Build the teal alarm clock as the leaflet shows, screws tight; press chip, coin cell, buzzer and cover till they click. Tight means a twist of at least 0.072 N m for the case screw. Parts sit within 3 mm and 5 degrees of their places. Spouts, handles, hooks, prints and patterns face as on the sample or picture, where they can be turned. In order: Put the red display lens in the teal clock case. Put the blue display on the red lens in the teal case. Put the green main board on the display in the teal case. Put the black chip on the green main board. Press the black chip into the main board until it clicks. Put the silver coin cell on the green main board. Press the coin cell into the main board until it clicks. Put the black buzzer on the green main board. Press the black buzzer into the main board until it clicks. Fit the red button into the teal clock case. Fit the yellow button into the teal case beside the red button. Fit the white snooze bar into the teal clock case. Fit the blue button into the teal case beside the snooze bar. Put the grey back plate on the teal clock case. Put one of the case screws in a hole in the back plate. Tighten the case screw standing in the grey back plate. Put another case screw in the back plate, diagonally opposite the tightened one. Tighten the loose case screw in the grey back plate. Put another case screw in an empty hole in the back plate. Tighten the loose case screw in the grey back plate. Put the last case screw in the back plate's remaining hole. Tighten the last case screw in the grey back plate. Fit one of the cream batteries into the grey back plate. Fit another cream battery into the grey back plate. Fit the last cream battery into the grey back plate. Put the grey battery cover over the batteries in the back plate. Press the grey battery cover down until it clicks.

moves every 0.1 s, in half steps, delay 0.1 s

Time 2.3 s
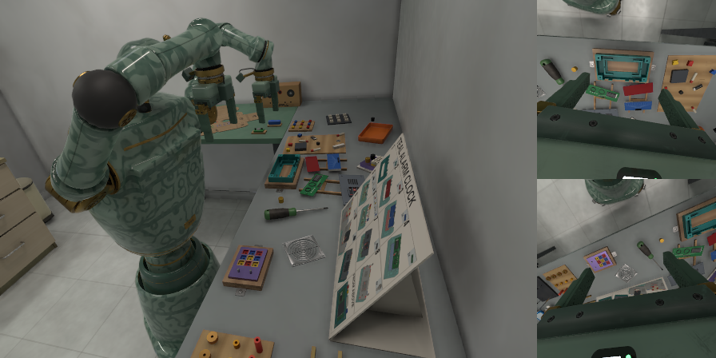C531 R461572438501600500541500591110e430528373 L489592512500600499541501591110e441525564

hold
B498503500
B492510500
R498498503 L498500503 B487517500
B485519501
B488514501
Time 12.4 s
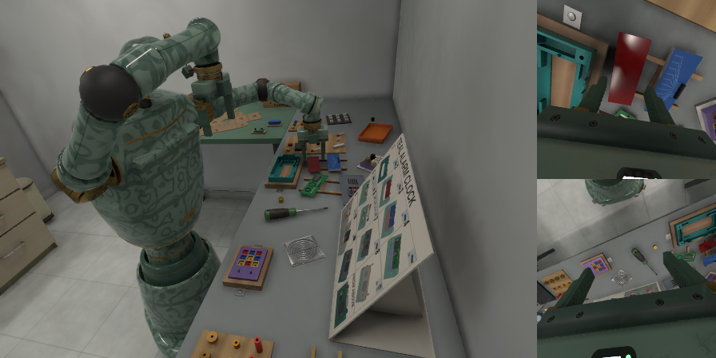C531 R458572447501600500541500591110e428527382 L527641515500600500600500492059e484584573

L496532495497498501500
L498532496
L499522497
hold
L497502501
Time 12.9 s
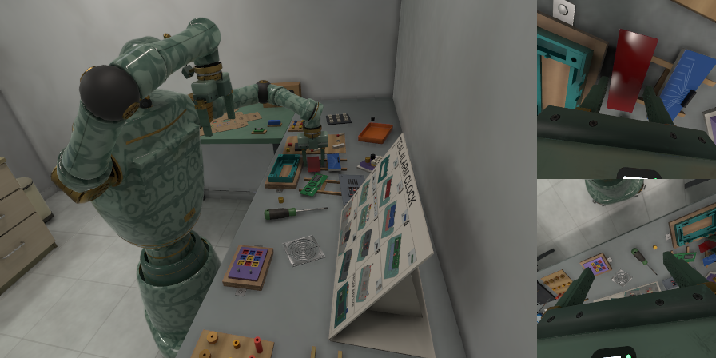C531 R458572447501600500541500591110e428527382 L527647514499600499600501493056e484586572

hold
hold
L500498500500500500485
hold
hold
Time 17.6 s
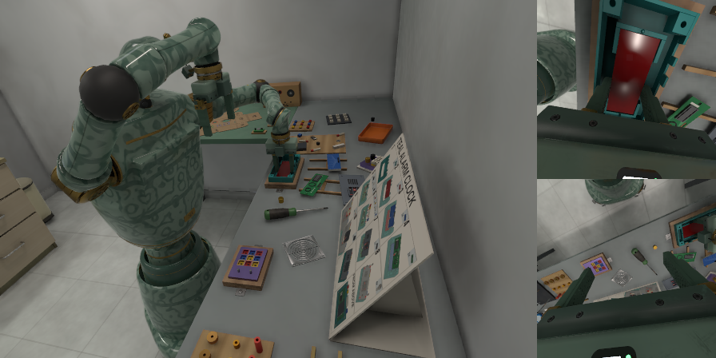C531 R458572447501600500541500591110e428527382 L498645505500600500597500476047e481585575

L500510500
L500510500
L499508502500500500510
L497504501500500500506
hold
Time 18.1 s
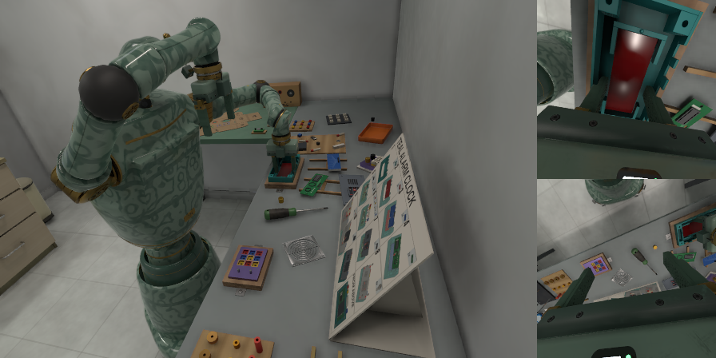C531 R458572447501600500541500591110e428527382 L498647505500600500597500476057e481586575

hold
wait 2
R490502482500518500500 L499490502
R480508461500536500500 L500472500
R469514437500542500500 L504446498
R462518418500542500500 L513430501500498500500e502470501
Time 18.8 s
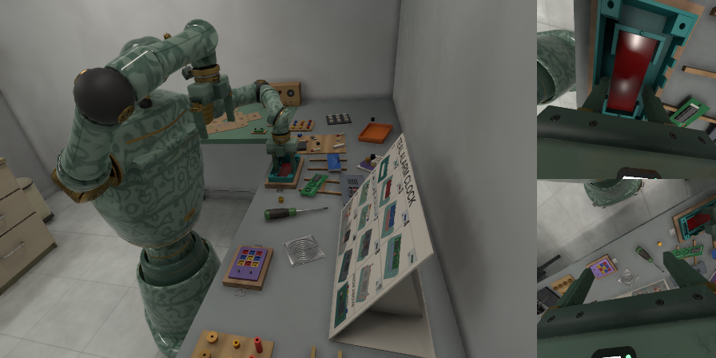C531 R456573443501600500552500585110e426528378 L498644505499600500597500476053e481585575

R459518409500542500500 L544438509502496501500
R457518408499542502500 L574458514502496501500
R459520409499540502500 L590478520500496500500
R457520408499542502500 L597490522500494500506
R457518412499542502500 L598498521500494500500
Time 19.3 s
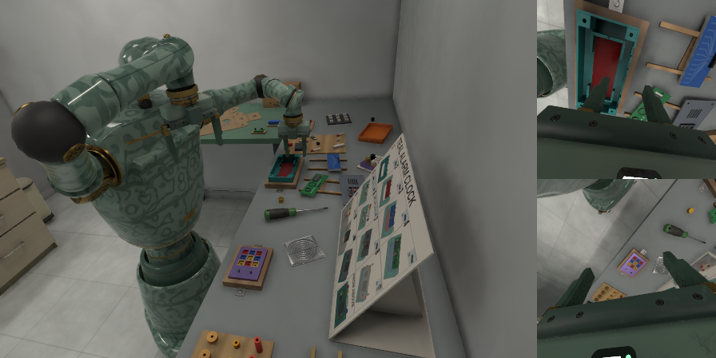C531 R446578419501600500582499558110e411535356 L512631508499600499598501479053e483580574

R462518418499542502500 L597502520500496500500
R471514438499540502500 L594506520501496498500
R478508457499538502500e456512479 L591510521501494498500
R490502479499524502500 L573516516501494498500
L552520512501496498500
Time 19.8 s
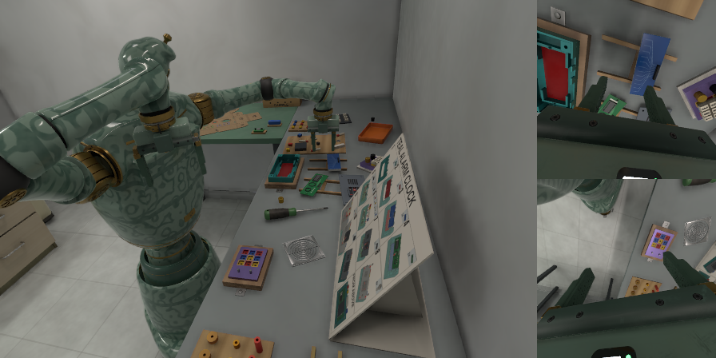C531 R437583400500600501597499522110e394542343 L539631513497600499599502484059e490582565

R500500500 L529522507501496498500
L512520503501494498500
L503512502
hold
hold
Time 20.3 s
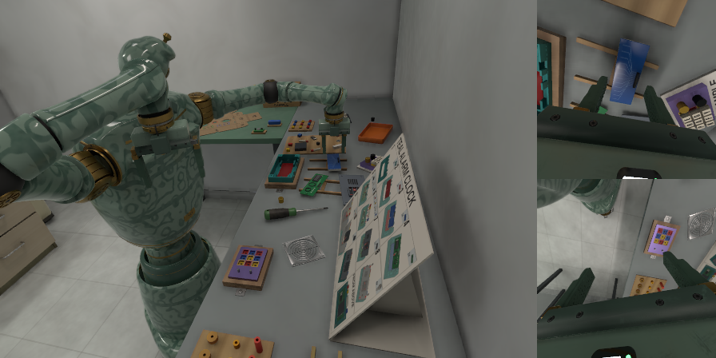C531 R437583399500600500598500519110e393542343 L547636515498600499599502488059e492584561

hold
L498516499
L497534498
L497540498501500498500
L498536499
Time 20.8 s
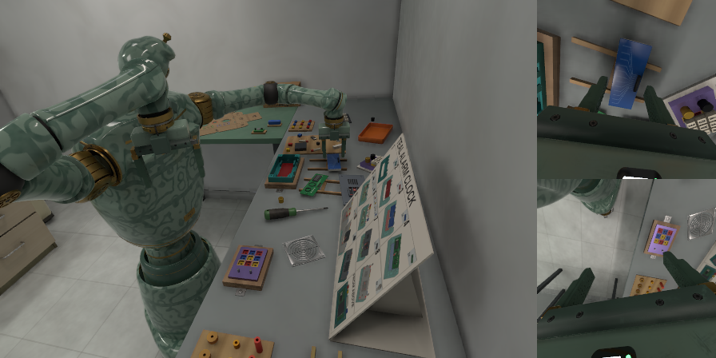C531 R437583399500600500598500519110e393542343 L546641514498600499599502488059e492585561

L498526499
L499516502498500499500
L499508502
hold
hold
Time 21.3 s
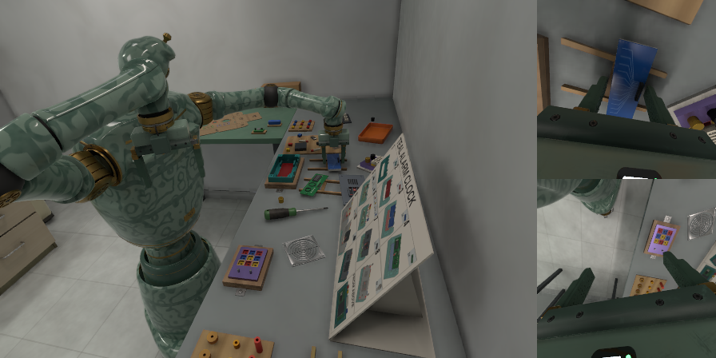C531 R437583399500600500598500519110e393542343 L546646514499600499599501488059e492588562

hold
L500498500500500500483
hold
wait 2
L497498501500500500494
hold
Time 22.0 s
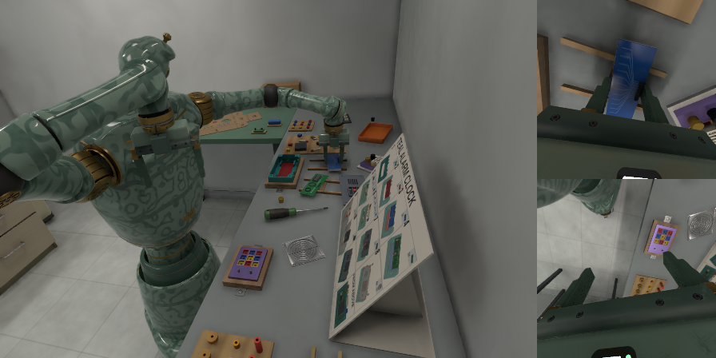C531 R437583399500600500598500519110e393542343 L546646514499600499599501488047e492588561

L500490500
L500474500
L485458497500502500500
L461446494500504500500
L434450491500506500500
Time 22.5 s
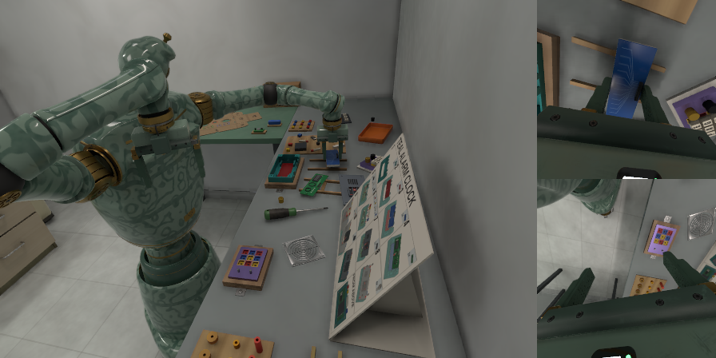C531 R437583399500600500598500519110e393542343 L544640514499600499599501487047e492586562

L410470487500506500500
L395486485500506500500
L391494484
L393500485501504503500
L391504484501506503500
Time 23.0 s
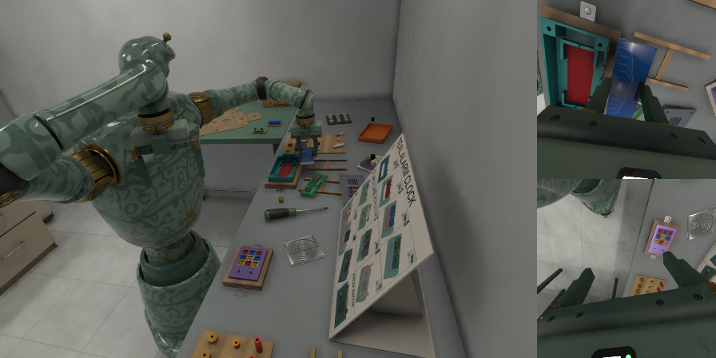C531 R437583399500600500598500519110e393542343 L518634510501600500598499482047e484582573

L403512488499506502500
L426520490499506502500
L452524493501506503500
L476524496
L491516499500502500500
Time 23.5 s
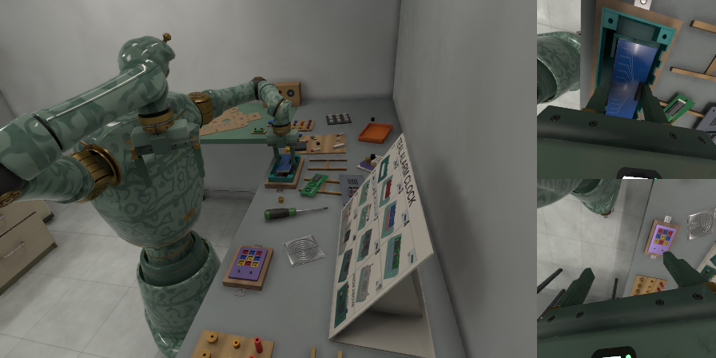C531 R437583399500600500598500519110e393542343 L499638508500600500597500477047e480583577

L497506501
hold
hold
L498504499
L498508499499502502500
L498508499
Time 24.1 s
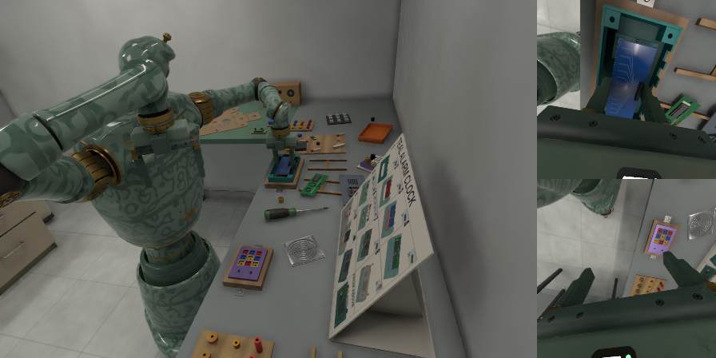C531 R437583399500600500598500519110e393542343 L498641508500600500597500476047e480584577

L498506499
L498504499
L500504500
hold
hold
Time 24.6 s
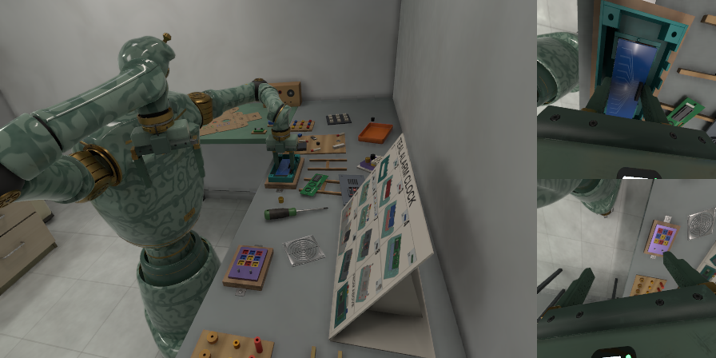C531 R437583399500600500598500519110e393542343 L498643507499600500597501475047e480585577

L499502502
hold
L498502499
hold
L498504499
L497504501
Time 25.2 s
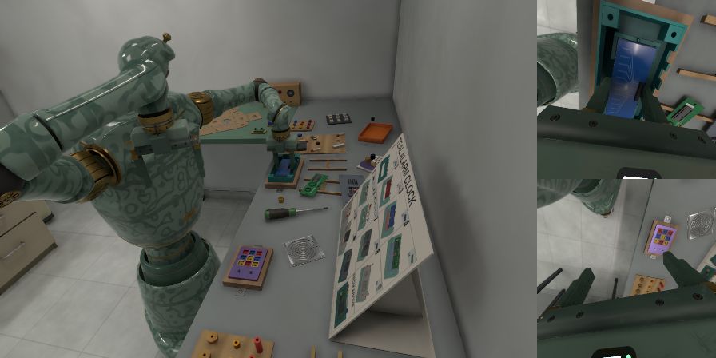C531 R437583399500600500598500519110e393542343 L498643507500600500597500475047e480585577

hold
L497506501
hold
hold
hold
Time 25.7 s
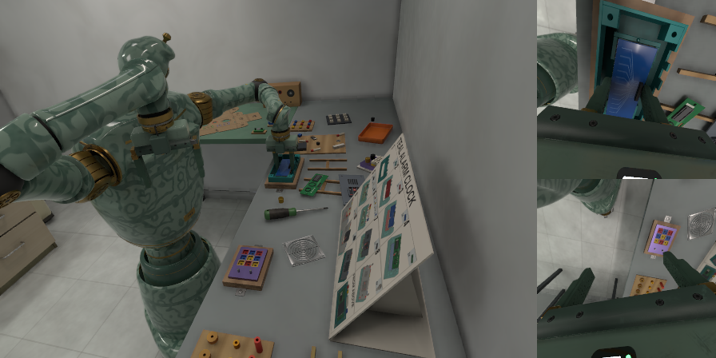C531 R437583399500600500598500519110e393542343 L498643507500600500597500475047e480585577

L497500501
L497496501
L500494500498500503500
L500496500496500502500
L500500500
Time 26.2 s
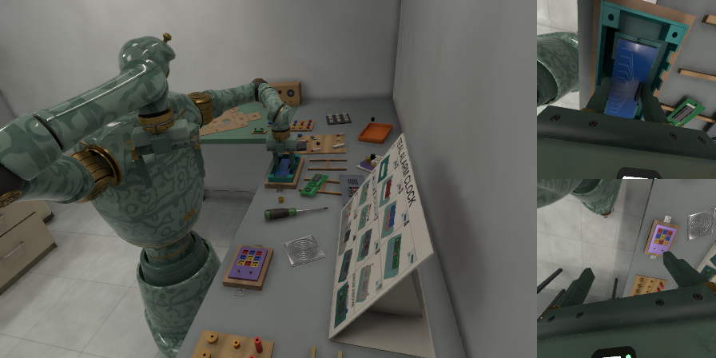C531 R437583399500600500598500519110e393542343 L498643507498600499597501475047e480585577

hold
L499502502
hold
L500500500
L499500497
